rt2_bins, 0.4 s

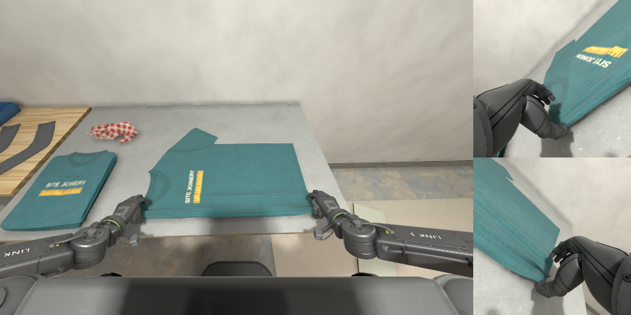R 343 -280 845, 22 1 -97, 97 2 22, 50, tips 13 8 104, 18 71 105, 3 70 105, -11 71 102, -23 73 92. L 324 336 845, 23 1 -97, -97 -3 -23, 50, tips 13 -8 104, 18 -71 106, 4 -71 105, -11 -71 102, -23 -73 92. Base. Head 0 52. Camera 127 0 1413, 62 0 -79, 0 -100 0

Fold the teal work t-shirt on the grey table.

0 131 129 148 128 136 128 96 128 128 128 128 128 128 128 128 128 128 128 128 128 128 128 131 127 148 127 135 127 95 128 128 128 128 128 128 128 128 128 128 128 128 128 128 128 128 128 128 128 128
